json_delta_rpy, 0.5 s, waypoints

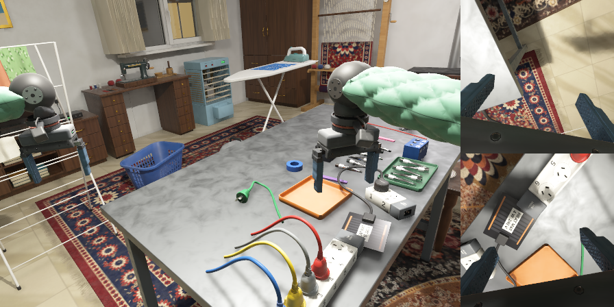R 549 -686 165, 0 0 -100, 0 100 0, 110. L 781 -41 188, 0 0 -100, 0 100 0, 110. Camera 46 -364 498, 90 -14 -40, -19 -98 -9

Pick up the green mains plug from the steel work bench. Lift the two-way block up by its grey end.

{"right": {"position": {"x": 0.0, "y": 0.0, "z": -28.0}}, "left": {"position": {"x": 0.0, "y": 0.0, "z": -28.0}}}
